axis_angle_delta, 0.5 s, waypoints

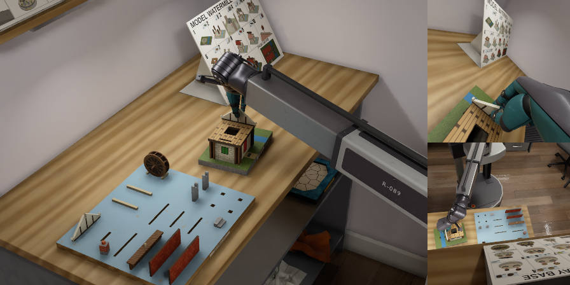R 662 -529 976, -2 -2 -100, -14 -99 3, 1, tips 15 39 122, 23 55 121, 6 54 123, -8 29 64, -17 31 57. Base. Camera 336 1049 1954, 20 -80 -56, -97 -24 -2

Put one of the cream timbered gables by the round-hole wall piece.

rotation: -0.66 -0.10 0.75 0.7; gripper: 0.3; thumb: 0.0 -0.1 0.0; index: 0.0 0.1 0.0; middle: 0.0 0.1 0.0; ring: 0.0 0.0 -0.1; little: 0.1 0.0 0.1
base: 0.0 0.0 0.0
